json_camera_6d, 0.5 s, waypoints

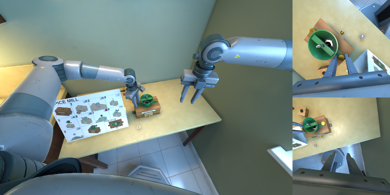R 212 15 506, 0 66 75, 98 13 -11, 44. L -72 45 751, 9 64 76, -43 72 -55, 31. Base. Camera 711, 0 -66 -75
{"right": {"position": [0.212, 0.015, 0.506], "rotation": [0.173, -0.743, 0.646, 0.985, 0.131, -0.113], "gripper": 0.044}, "left": {"position": [-0.072, 0.045, 0.751], "rotation": [0.900, 0.274, -0.340, -0.426, 0.719, -0.549], "gripper": 0.031}, "base": [0.000, 0.000, 0.000]}

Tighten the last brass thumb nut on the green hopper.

{"right": {"position": [0.212, 0.014, 0.506], "rotation": [0.172, -0.740, 0.651, 0.985, 0.128, -0.114], "gripper": 0.044}, "left": {"position": [-0.072, 0.045, 0.750], "rotation": [0.085, 0.756, -0.649, -0.992, 0.126, 0.017], "gripper": 0.000}, "base": [0.000, 0.000, -0.001]}
